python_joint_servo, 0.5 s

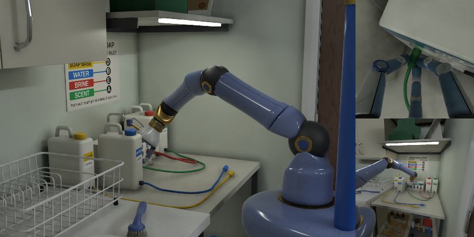R joints 5 57 -30 67 71 65 40, 715 -99 946, 42 45 -79, 1 -87 -50, 12, tips 0 -19 149, 7 9 147, -7 9 147. Torso joints 549. Camera -163 1237 1389, 45 -88 -17, -89 -45 -1
arm.servo_j([0.093, 1.003, -0.528, 1.170, 1.243, 1.138, 0.700])
arm.gripper.move(0.012)
arm.move_thumb(0.000, -0.019, 0.149)
arm.move_index(0.007, 0.009, 0.147)
arm.move_middle(-0.007, 0.009, 0.147)
torso.move(0.549)

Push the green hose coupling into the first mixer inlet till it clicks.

arm.servo_j([0.091, 0.992, -0.527, 1.193, 1.246, 1.127, 0.689])
arm.gripper.move(0.000)
arm.move_thumb(0.000, -0.018, 0.148)
arm.move_index(0.007, 0.004, 0.146)
arm.move_middle(-0.008, 0.005, 0.146)
